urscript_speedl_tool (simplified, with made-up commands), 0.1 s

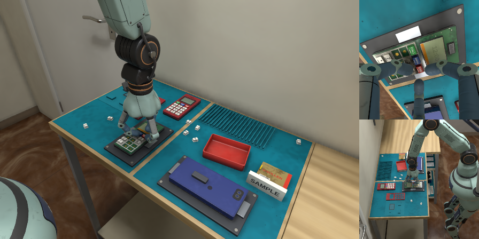R -82 437 490, 0 100 1, 100 0 10, 24, tips 0 -20 133, 17 10 133, -17 10 132. Base. Camera 471, 2 61 79, 100 -4 0

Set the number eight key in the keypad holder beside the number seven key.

speedl(in_tool([0.001, 0.001, -0.032, 0.00, 0.00, 0.00]), a=5)
rq_move(213)
set_thumb([0.000, 0.000, 0.000])
set_index([0.000, 0.000, 0.000])
set_middle([0.000, 0.000, 0.000])
set_base([0.000, 0.000, 0.00])
